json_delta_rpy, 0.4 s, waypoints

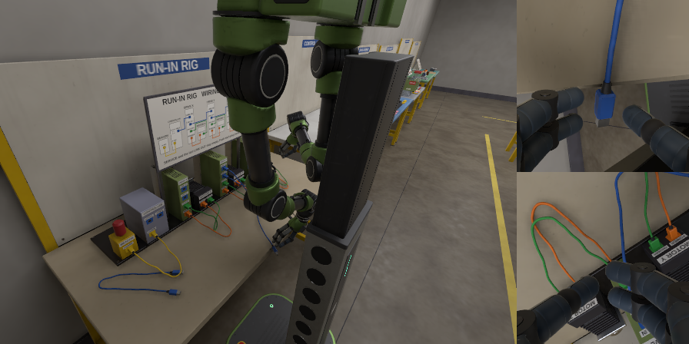R 345 -449 243, 41 8 -91, 41 88 26, 6, tips 0 -12 146, 12 11 146, -12 11 147. L 118 -72 26, 33 65 -69, -20 -66 -72, 30, tips 0 24 145, 12 -23 147, -12 -23 147. Base. Camera -254 650 843, 50 -71 -50, -80 -59 5

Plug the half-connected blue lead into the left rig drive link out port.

{"right": {"position": {"x": 0.0, "y": 0.3, "z": 0.1}, "grip": 0.05, "thumb": {"thumb_x": 0.0, "thumb_y": 0.1, "thumb_z": 0.0}, "index": {"index_x": 0.0, "index_y": -0.1, "index_z": 0.7}, "middle": {"middle_x": 0.0, "middle_y": -0.3, "middle_z": -0.6}}, "left": {"position": {"x": 6.7, "y": 13.8, "z": -17.1}, "rotation": {"roll": 1.1, "pitch": -1.3, "yaw": 0.0}, "grip": 0.17, "thumb": {"thumb_x": 0.0, "thumb_y": -5.0, "thumb_z": 0.0}, "index": {"index_x": 0.0, "index_y": 5.0, "index_z": 0.0}, "middle": {"middle_x": 0.0, "middle_y": 5.0, "middle_z": 0.0}}, "base": {"forward": 0.1, "left": 0.0, "turn_left": 0.0}}
